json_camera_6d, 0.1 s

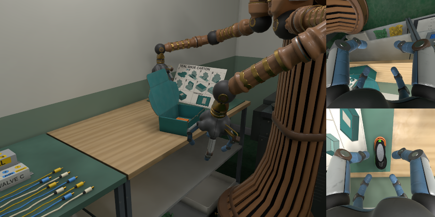R -15 -169 2050, 2 95 33, -100 4 -5, 93, tips 0 -56 179, 56 0 179, 0 56 179, -56 0 179. L 188 152 1114, -9 74 66, -19 64 -74, 109, tips 0 64 179, 64 0 179, 0 -64 179, -65 0 179. Base. Camera 642, -1 -94 -33
{"right": {"position": [-0.015, -0.169, 2.050], "rotation": [0.065, 0.323, -0.944, -0.998, 0.044, -0.053], "gripper": 0.093, "thumb": [0.000, -0.056, 0.179], "index": [0.056, 0.000, 0.179], "middle": [0.000, 0.056, 0.179], "ring": [-0.056, 0.000, 0.179]}, "left": {"position": [0.188, 0.152, 1.114], "rotation": [0.978, 0.191, -0.086, -0.191, 0.641, -0.743], "gripper": 0.109, "thumb": [0.000, 0.064, 0.179], "index": [0.064, 0.000, 0.179], "middle": [0.000, -0.064, 0.179], "ring": [-0.065, 0.000, 0.179]}, "base": [0.000, 0.000, 0.000]}

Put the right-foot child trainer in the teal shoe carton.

{"right": {"position": [-0.014, -0.170, 2.049], "rotation": [0.065, 0.327, -0.943, -0.998, 0.034, -0.057], "gripper": 0.093, "thumb": [0.000, -0.056, 0.179], "index": [0.057, 0.000, 0.179], "middle": [0.000, 0.057, 0.179], "ring": [-0.057, 0.000, 0.179]}, "left": {"position": [0.189, 0.152, 1.113], "rotation": [0.978, 0.192, -0.086, -0.191, 0.642, -0.743], "gripper": 0.110, "thumb": [0.000, 0.065, 0.179], "index": [0.065, 0.000, 0.179], "middle": [0.000, -0.065, 0.179], "ring": [-0.065, 0.000, 0.179]}, "base": [0.000, 0.000, 0.000]}
